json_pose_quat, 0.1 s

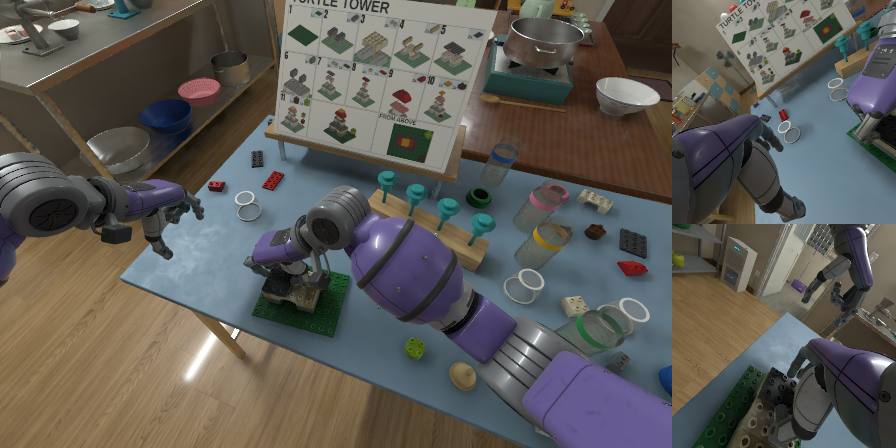R 421 103 807, -4 1 -100, 27 96 0, 26, tips 16 19 107, 16 76 107, 6 45 62, -10 43 55. L 471 269 888, 1 0 -100, -94 34 -1, 50, tips 15 -2 124, 15 -91 125, 6 -44 74, -10 -40 66. Base. Head 0 52. Camera 158 -1 1313, 62 0 -79, 0 -100 0
{"right": {"position": [0.421, 0.103, 0.807], "rotation": [0.019, -0.138, -0.990, -0.004], "gripper": 0.026, "thumb": [0.016, 0.019, 0.107], "index": [0.016, 0.076, 0.107], "middle": [0.006, 0.045, 0.062], "ring": [-0.010, 0.043, 0.055]}, "left": {"position": [0.471, 0.269, 0.888], "rotation": [0.002, -0.576, 0.817, -0.002], "gripper": 0.050, "thumb": [0.015, -0.002, 0.124], "index": [0.015, -0.091, 0.125], "middle": [0.006, -0.044, 0.074], "ring": [-0.010, -0.040, 0.066]}, "base": [0.000, 0.000, 0.000], "head": [0.001, 0.908]}

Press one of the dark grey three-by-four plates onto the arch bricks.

{"right": {"position": [0.420, 0.101, 0.792], "rotation": [0.021, -0.139, -0.990, -0.001], "gripper": 0.012, "thumb": [0.016, 0.033, 0.103], "index": [0.019, 0.061, 0.103]}, "left": {"position": [0.472, 0.269, 0.888], "rotation": [0.001, -0.576, 0.817, -0.002], "index": [0.015, -0.092, 0.125], "ring": [-0.010, -0.041, 0.066]}, "head": [-0.001, 0.906]}
